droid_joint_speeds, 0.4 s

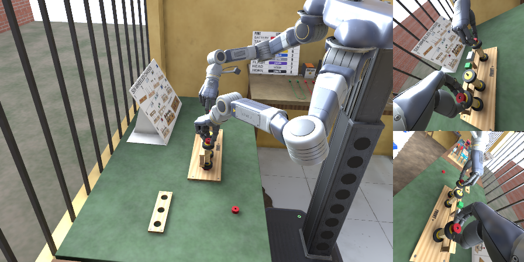R joints 51 58 -88 89 85 -64 -49, 466 -111 153, 1 2 -100, 19 98 2, 19, tips 14 30 124, 24 63 125, 6 64 125, -10 43 56, -22 42 51. L joints 57 68 -105 102 64 -43 2, 462 118 153, 2 -1 -100, -66 75 -2, 18, tips 16 -28 125, 25 -60 126, 5 -61 125, -10 -43 56, -22 -42 51. Torso joints 681. Base. Camera 423 1048 776, 8 -84 -53, -99 -10 1

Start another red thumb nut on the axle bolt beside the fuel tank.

[0.30, -0.25, -0.25, 0.61, -1.37, 0.26, 1.99, 0.96, 0.004, 0.002, 0.000, 0.000, 0.000, 0.000, 0.000, 0.000, 0.000, 0.000, 0.000, 0.000, 0.000, 0.000, 0.000, -0.26, 0.03, 0.26, -0.63, 1.47, -0.55, -2.34, 0.96, 0.000, 0.000, 0.000, 0.000, 0.000, 0.000, 0.000, 0.000, 0.000, 0.000, 0.000, 0.000, 0.000, 0.000, 0.000, -0.001, 0.000, 0.000, 0.000]
